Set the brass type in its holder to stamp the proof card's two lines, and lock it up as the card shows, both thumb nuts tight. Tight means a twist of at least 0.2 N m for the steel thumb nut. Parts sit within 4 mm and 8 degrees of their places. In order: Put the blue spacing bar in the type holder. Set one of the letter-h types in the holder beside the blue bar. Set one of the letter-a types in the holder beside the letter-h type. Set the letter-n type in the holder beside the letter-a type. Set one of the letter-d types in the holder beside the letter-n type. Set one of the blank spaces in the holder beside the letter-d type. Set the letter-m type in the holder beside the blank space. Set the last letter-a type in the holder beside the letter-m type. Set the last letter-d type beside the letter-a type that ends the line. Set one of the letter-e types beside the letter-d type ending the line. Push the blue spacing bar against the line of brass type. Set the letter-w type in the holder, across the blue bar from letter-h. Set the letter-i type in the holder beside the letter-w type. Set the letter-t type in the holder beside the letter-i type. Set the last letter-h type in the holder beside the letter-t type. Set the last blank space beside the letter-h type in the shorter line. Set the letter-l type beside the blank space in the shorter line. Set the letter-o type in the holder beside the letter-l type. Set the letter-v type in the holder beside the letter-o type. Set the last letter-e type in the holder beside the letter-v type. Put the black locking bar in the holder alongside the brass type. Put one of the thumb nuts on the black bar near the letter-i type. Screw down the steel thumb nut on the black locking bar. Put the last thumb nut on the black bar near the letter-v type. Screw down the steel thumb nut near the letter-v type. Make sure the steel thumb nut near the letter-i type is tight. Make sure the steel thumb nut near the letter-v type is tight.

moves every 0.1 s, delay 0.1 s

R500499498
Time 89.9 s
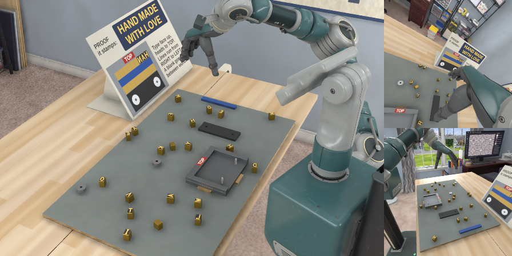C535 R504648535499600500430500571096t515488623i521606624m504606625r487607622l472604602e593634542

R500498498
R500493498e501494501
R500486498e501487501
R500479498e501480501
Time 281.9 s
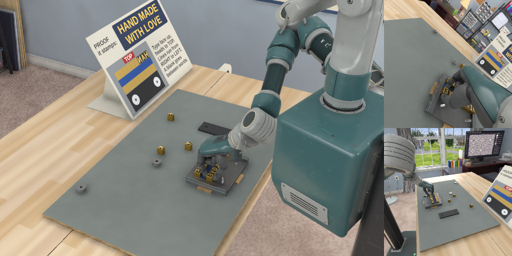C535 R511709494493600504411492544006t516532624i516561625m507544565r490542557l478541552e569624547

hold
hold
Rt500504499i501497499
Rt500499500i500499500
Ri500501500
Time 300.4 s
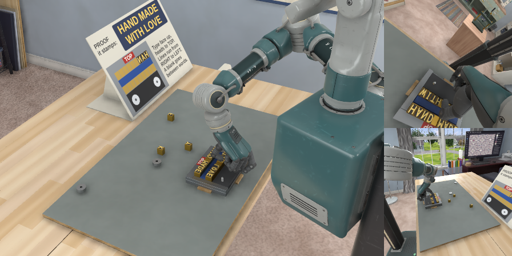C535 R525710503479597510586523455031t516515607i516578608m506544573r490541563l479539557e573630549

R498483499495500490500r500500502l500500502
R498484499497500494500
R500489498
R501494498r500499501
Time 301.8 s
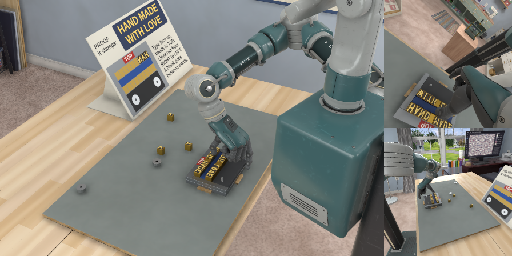C535 R525702503489599505588512454058t517499623i515599624m506544574r490540566l478539560e571627548

hold
hold
R493498500500496499500t500509501i500495501
R486496502500491499500t500515501i500490501
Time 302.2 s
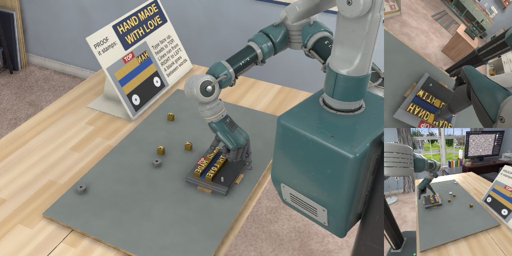C535 R525702503489599505588512454071t515488623i515604624m506544574r490540566l478539560e571627548

R477496503500485498500t500515501i500488501
R473497504500482498500t500512500i500491499
R470499505500481498500t500512500i500491499
R470499505500481498500t500514500i500489500
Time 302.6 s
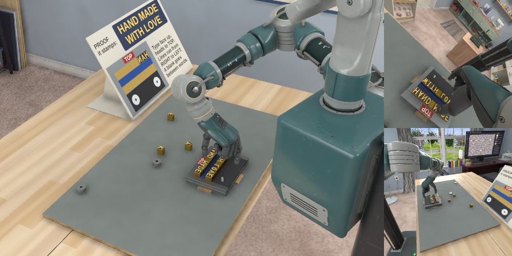C535 R517701505491600503595509471048t515504624i515591626m506544574r490540566l478539560e562627545

R471499505500481498500t500513500i500487500
R471499505500481498500t500509500i500487500
R471500505500481498500t500501500i500496500m500500499
R470500504501481498500t501510498i501490498m500500497r500501498l501500498
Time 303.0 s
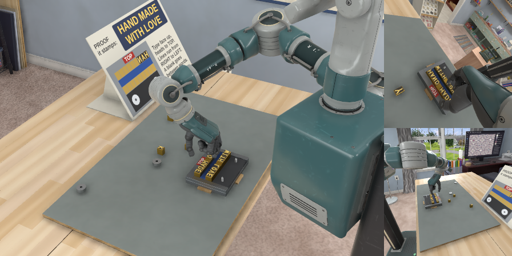C535 R505701508494600500600506498026t515519625i515577625m506544574r490540566l478539560e551627538

R470500504501481498500t500501500i500497500m500499500r500501500l501500500
R470499504501481498500t500505499i500493499m500499500
R471499505501481498500t500512497i501486497m500500498r500500498l500500498
R471500505502481498500t499498500i499502500m500501501r500500501l500500501
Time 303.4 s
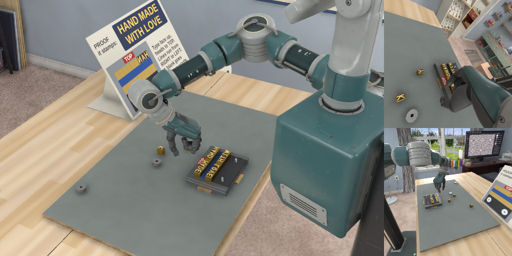C535 R492701510497600499597503525019t515523624i516571625m506543573r490541566l479539559e540628531

R471501505502480499500l500500501
R470502504502480499500t500491502r500500502
R471505504502481499500m500500501e482513481
R474509504502482498500e487518484
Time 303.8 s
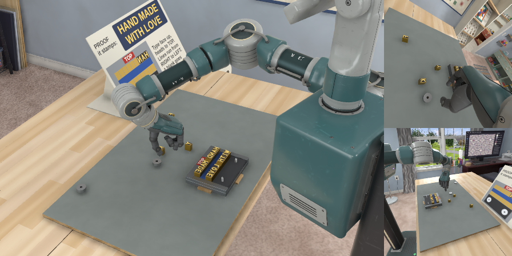C535 R482701512500600500588500547019t515523624i515571625m506544574r490540566l479539560e532628522

R483513503501485499500e491517490
R492513501501489500500
Re499509499
R501502499501498501500
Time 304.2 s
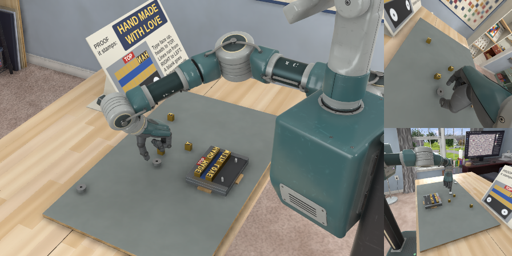C535 R473706514502600502574497568022t515521624i515573625m506544574r490540566l479539560e528634518

R501500499
hold
R501501499t500501500i500499501
R503509501t500505499i500498500m500500499r500500499l500500499e500512501
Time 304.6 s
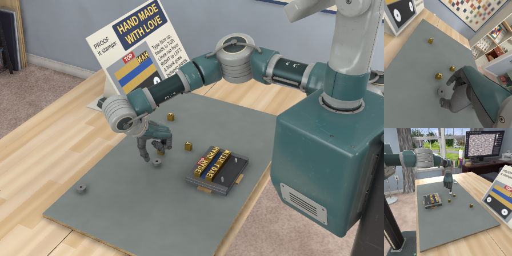C535 R473707514501600502572497569022t515521624i515573625m506544575r490540566l479539560e528635518

R505518503t500501500i500499500m500499500e503521503
R504520503i500499500m499500500e503523502
R502515501m500500501e502517500
R501508499r500500501
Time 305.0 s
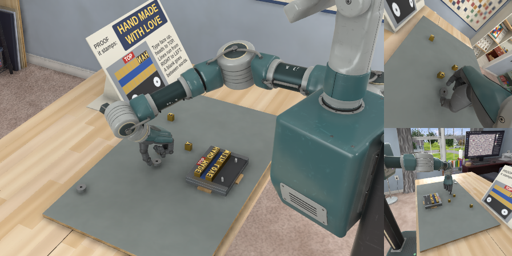C535 R474712515502600502573497569019t515523624i515571625m506543574r490540566l479539559e529641519

hold
hold
Rt500502500i500497500
Rt500504500i500495500
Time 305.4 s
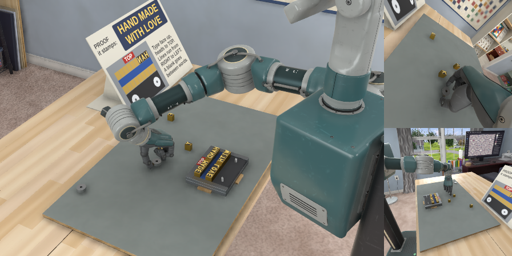C535 R474714515501600502573498569020t515523624i515572625m506543575r490540566l479539559e530643519

Ri500495500
Rt500505500i500494500
Rt500505500i500495500
Rt500505500
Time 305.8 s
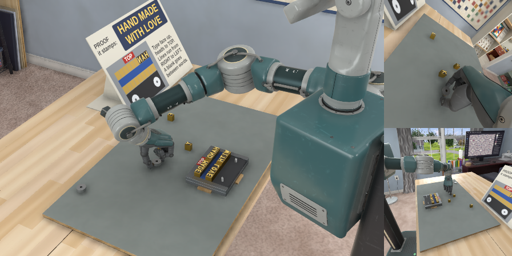C535 R474714515501600502573498569016t515524625i515567626m506543575r490540566l479539559e530643519

Rt500506500
Rt500506499i501495499m500500499r500500499
Rt500511498i501492498m500500497r500500497l500500498
Rt501515496i502487496l501500497
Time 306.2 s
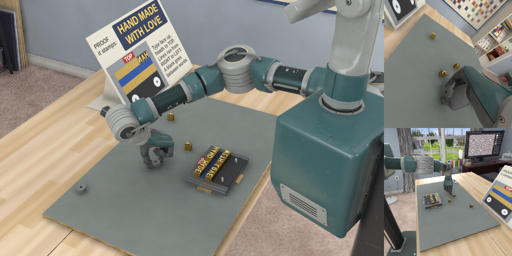C535 R473714515501600502572498569012t515525625i516562625m506543574r490540566l479539559e530643519

Rm500500497r500500497
Rm500500497r500500497l501501497
Rt501513497i501490497m500500497r500500497
R502499500m500500497r500500497l500500498
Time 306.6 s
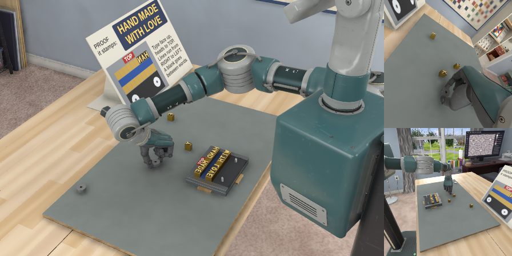C535 R473714515501600502572498569011t515527625i516561625m506544571r490540563l479539556e530643519

R502488500m500500497r500500497l500500498e500499501
R503475499500499499500t501512497m500500497l500500498e505492506
R514467498500491500500t501511497i502491497m500500497r500501497l500501498e512475517
R529468497500482501500t501509498i501492498m500500497
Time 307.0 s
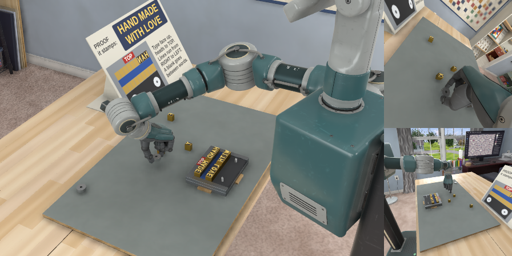C535 R474708515501600502571498570010t515527625i515561625m507544567r490540559l479540553e531642521

R544477497500476501500i501493498l500501499
R553490497499474500500i501492498m500501498r500502499e533454527
R556498497500473499500t501508498i501492498e536459525
R556499496500473499500i501493498m500501500e541478526
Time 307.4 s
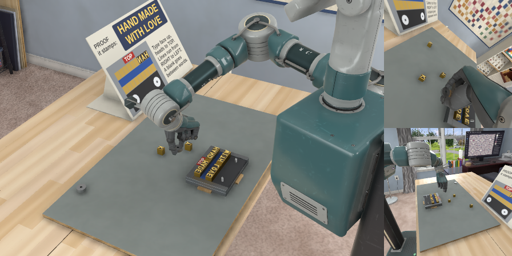C535 R489701514499600502548498588011t515527625i515562625m507544564r490541557l478541552e543628533

R556501495499473499500t501507498m500500501r499500501l500500501
R555500497499473500500t500506499i501494498
R555501497499473500500t500507499i501493498m500499502
R553504496499474500500t501510498i502489497m500500501
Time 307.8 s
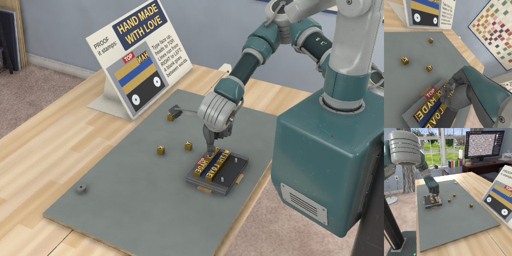C535 R515701514498600502507499600011t515527624i515562625m507545564r490542558l478541552e560620543

R540508496499479500500t501513497i502488497m500500499r500500499l501500499
R525511496500486499500t501512497
R510509497500493499500t501510497i501491497m500501498r500501498l500501499
Rt501508498i500493498r500501499
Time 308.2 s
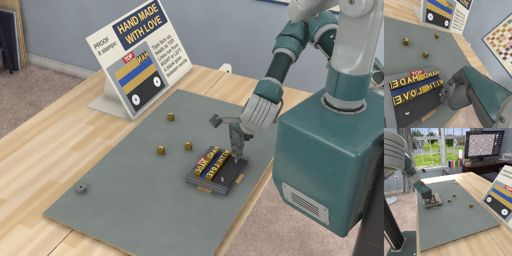C535 R530704513498600500480499598011t515527625i516561626m507544564r490542557l479541552e576620548

Rt501506499i500494498m500500501r500500501l500500501
R500499499500500500500i500495499m500499502r500499502
Ri501494498m500499503r500499502l501499502
Rt501506499i501495499r500499502
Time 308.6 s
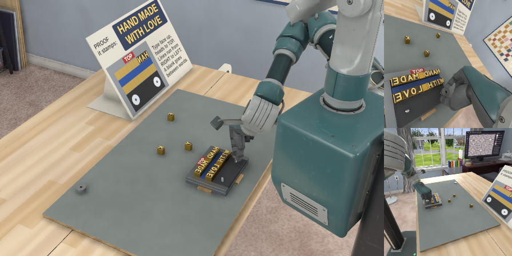C535 R530705513498600500479499598011t515527625i515562626m507544565r490542558l478541552e577620549

R500501498502500501500t501504499i501496499m500500503l501499502
R499503498503500501500r500499502
R499505498i500496499m499500503r500500502l500499502
R499505499r500500502
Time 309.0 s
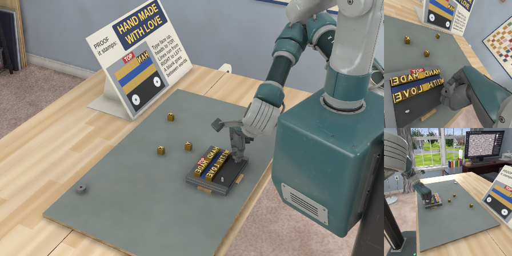C535 R530705513497600502479497598011t516527625i516562626m507544568r490541560l479540555e576621548

R500506499t500505499i500494498
R500506499t500506499i501493498
Rm500500499r500500499l501501499
Rt501509498i501491497m500500498r500500498l501501498
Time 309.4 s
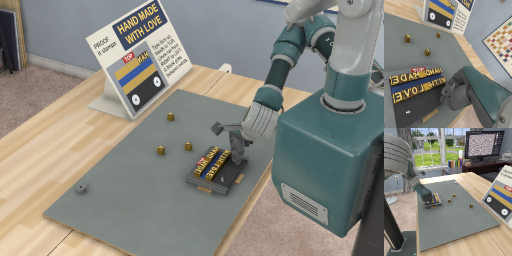C535 R530708513497600502479497598011t515527625i515562625m506544569r490541562l478540556e574623548

R500499498t501510498m500500497r500500497
Rm500500497l500501498
Rt501511497i501490497m500500497r500501497l500501498
Ri502489497m500500497
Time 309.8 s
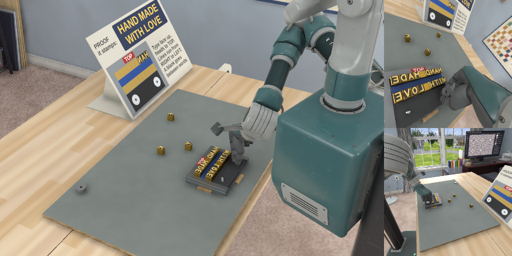C535 R530708513497600502479497598011t515527625i515562625m506544566r490541559l479541554e574623548

R500499498m500501498r500501498l500501498
Rt501510498m500501498r500501498
hold
Rt501509498i501490497
Rt501508498i501491497
Rt501507499i501492498m500500501r500500501
R500499498500513500500t501510498i502489497l501499501
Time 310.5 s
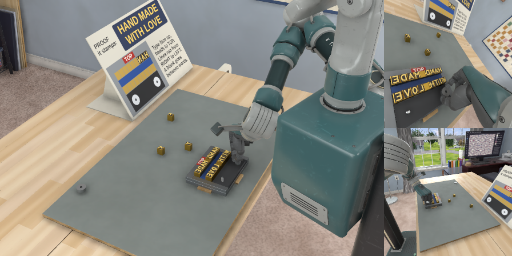C535 R530708513497600503479497598011t515527625i515562626m506545563r490543556l478542551e574623548

R500499498499536498500t502515496i503485495e478513494
R499500498499554497500e466503489
R499499498500560498500t502516496i502484495r500500499e468494487
R500499498500562499500t503515496m500500499l500501499e478487489
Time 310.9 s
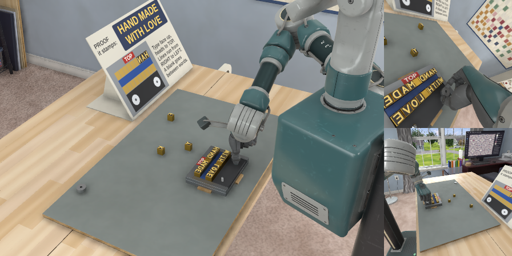C535 R530708513500600502521498598010t515528625i516562626m506545564r490543557l479541552e566626546

R500499498500562500500e489494494
R499499499500550500500t502507498i501491497
R499499499500527500500t499500500i501500500m500500501r500500501l500499501
R500499499500495500500t499499500l500499501
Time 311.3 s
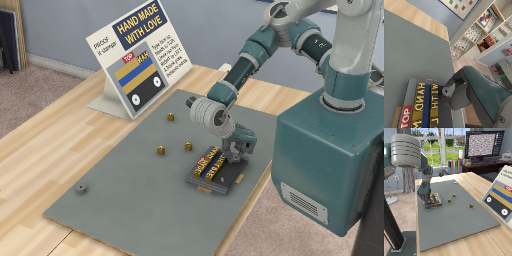C535 R530708512502600501586498552010t515529624i516562626m506545563r490543556l478542551e561623544

R500499499500464500500t500498500i500501500
R500499498500445500500t500498500i500501500e499485497
R500499498500439500500t500497500i500502500
R500499498500438500500t501496500i500505499m500500502r500499502l501499502
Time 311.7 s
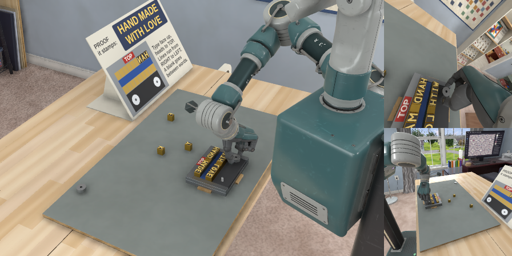C535 R530708513502600501570498571014t514526625i516565626m506545564r490543557l478541552e560621543

R500499499501439500500t501498500i499505499m500497505r500497504l501499504
R501500498501452500500t501507500i499494499m500499510r500498509l501498508
R501500498501475500500t500507500i499495500
R500500498500492501500t500507500l500499504
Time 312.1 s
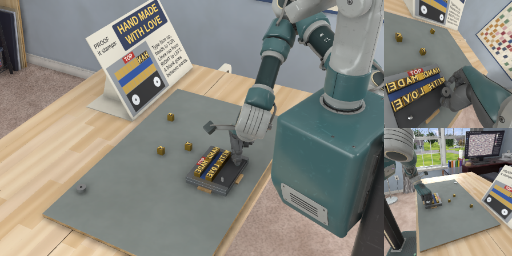C535 R530708512500600503485497599016t515524625i515569625m506543569r490540561l479540556e566614544

Rt500502499
R499500499500513500500t501507498i501492498m500500499r500500499l500500499
R500500500500537500500t502512496i502487496m500500497r500500497l501500497
R499500499500555500500t502516496i502485495
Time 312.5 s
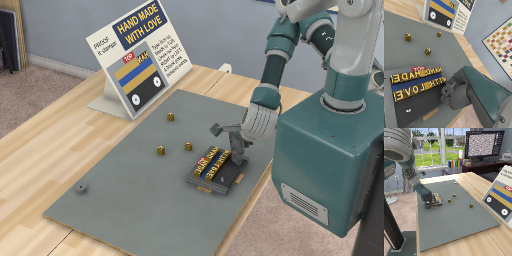C535 R530708512499600503484497599012t514528625i515565626m506544574r490540566l479539560e567614544

R499499499501562500500t503516496m500500497r500500497
R499499499501563499500m500500497r500500497l501500497
R500499499500563499500m500500497e494506498
R500499499500550500500t502508498i501493498m500500499r500500499l500500499
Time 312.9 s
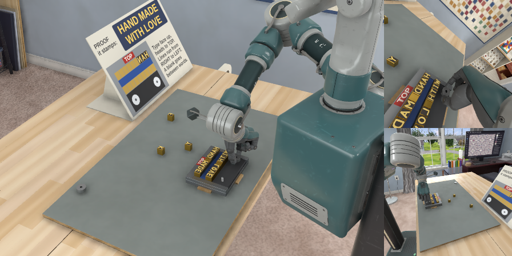C535 R530708512502600503560497580010t513529624i515564625m506544570r490540562l479539556e561624544

R499499499500527500500t499500500i500500501m500500502r500500502l500500502e501496500
R500499499500495500500t500499500i500501500r500500502l500500502
R500499499500465500500t500498500i500501500
R500499498500446500500t500498500i500502499
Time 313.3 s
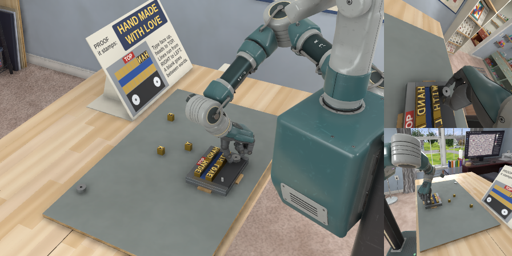C535 R530708513503600501586497551012t513527625i515565626m507544570r491540563l479539557e560622543

R501499498500439500500t500497500i500503500e503481498
R501499498500438500500
R500500499500439500500
R500500498500452500500t502507500i500495500m500499503r499500503l500500503e527493509
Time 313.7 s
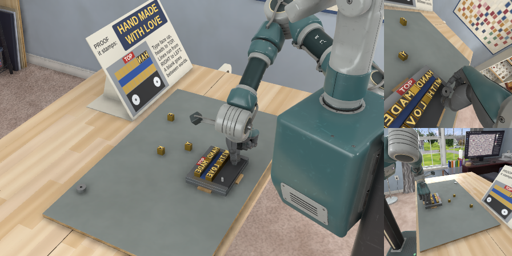C535 R530708513501600503523497597016t513525625i515568625m507544571r491540563l479539557e561616542

R501499498500474501500t502507500
R500500498i500494500e513508507
Rt500503499i500497499e509512506
R499500499501513500500t500508498i501492498m500500499r500500499l500500499
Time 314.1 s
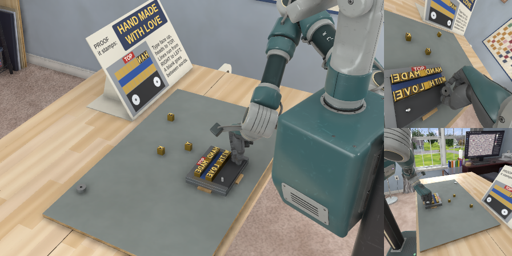C535 R530708512499600503478497598011t515528625i515565626m507543574r490540566l479539560e569614545

R500500500500536500500t501514496i502487496m500500497r500500497l500500497e482513495
R499500499500555500500t502516495i502486495l501500497
R499500499501562500500t503517495i502487496m500500497r500500497e481519495
R500500499501563499500i502487496m500500497r500500497l501501497e488513497
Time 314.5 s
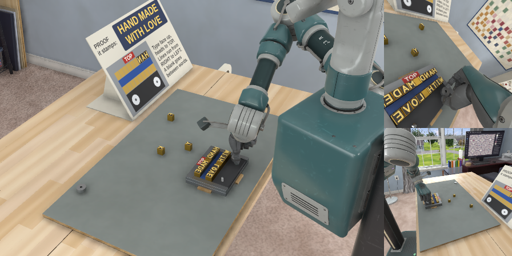C535 R530708513500600503520498598009t512529624i515563625m507543571r490540564l479539557e564620544

R500499499500562499500t505516496m500500497e494508498
R500499499500550500500t503508498i501493498m500500499r500500499l500500499
R500499499500527500500t500499500i500499500m500500502r500500502l500500502
R500499499500496500500i500501500r500500502l500500502
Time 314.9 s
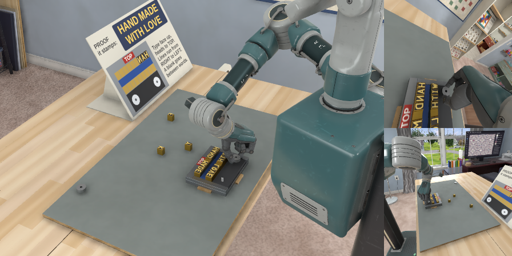C535 R530708512503600501585497552009t513530624i515563625m507543568r490540561l479540555e561625544

R500499499500465500500t500498500i500501500l500500501
R500499498500446500500t500498500i500502500
R500499498500439500500t500498500i500502500e504481499
R500500498500438501500t500498500i500502500
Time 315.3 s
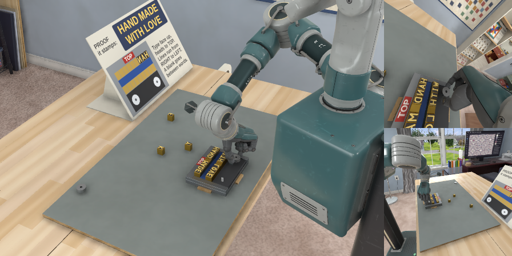C535 R530708513502600502562497578013t512526624i515566626m507543571r490540563l478539557e560623543

R501500499500438501500m500500501r500500501l501500501
R501500498500452500500t503506500i500495500m499500504r500500503l500500503
R501499498501475500500
R499499498500492500500i500494500l500500502
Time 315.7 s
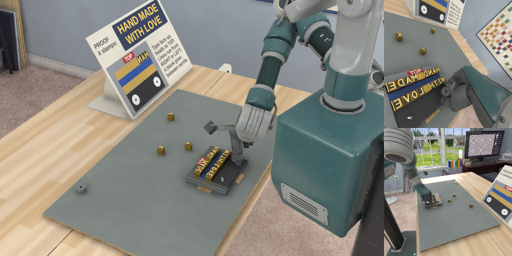C535 R530708513500600503485497599014t513525624i515567626m507543572r490540564l479539558e567615545

Rt501503499
R499500499500513500500t501508498i501490497m500500498r500501499l501500499
R499500499501537501500t502513496i503485495m500500497r500500497l501500497e480514495
R499500499501555500500t502516496i502485495m500500497
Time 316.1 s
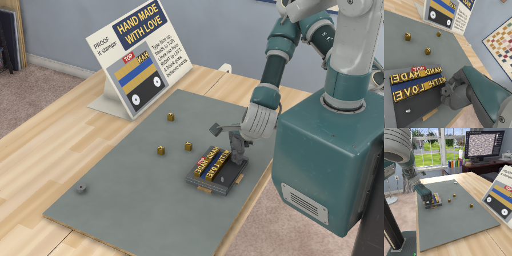C535 R530708513500600503484497599011t514528625i515564626m506543574r490540565l479539559e568615545

R499500498500562500500m500500497r500500497
R499500499500563500500t505515496m500500497r500500497l501500498e493520500
R499499499500563500500m500500497l501501498
R499499499500550499500t503507498i501493498m500500499r500500499l500500499
